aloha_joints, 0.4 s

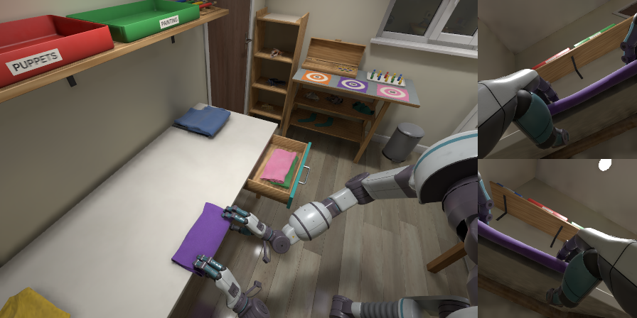R joints 36 36 -60 92 -105 -65 136, 670 -128 783, 98 12 -17, 17 -2 99, 56, tips 21 19 153, 30 96 154, 5 96 154. L joints 23 23 -39 92 -124 -50 139, 668 87 784, 98 -11 -17, -17 0 -98, 56, tips 21 -20 153, 30 -96 155, 6 -96 154. Torso joints 479. Base. Camera 434 352 1649, 28 -68 -68, -91 -41 4
[0.401, 0.401, -0.673, 1.607, -2.169, -0.867, 2.433, 0.47, 0.021, -0.020, 0.153, 0.030, -0.096, 0.155, 0.006, -0.096, 0.154, 0.626, 0.635, -1.050, 1.607, -1.833, -1.141, 2.368, 0.47, 0.021, 0.019, 0.153, 0.030, 0.096, 0.154, 0.005, 0.096, 0.154, 0.479, 0.000, 0.000, 0.000]

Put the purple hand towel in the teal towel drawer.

[0.409, 0.399, -0.670, 1.610, -2.161, -0.861, 2.433, 0.42, 0.021, -0.023, 0.153, 0.030, -0.093, 0.154, 0.006, -0.095, 0.155, 0.631, 0.632, -1.043, 1.609, -1.827, -1.134, 2.351, 0.42, 0.021, 0.023, 0.153, 0.030, 0.094, 0.155, 0.006, 0.094, 0.154, 0.479, 0.000, 0.000, 0.000]
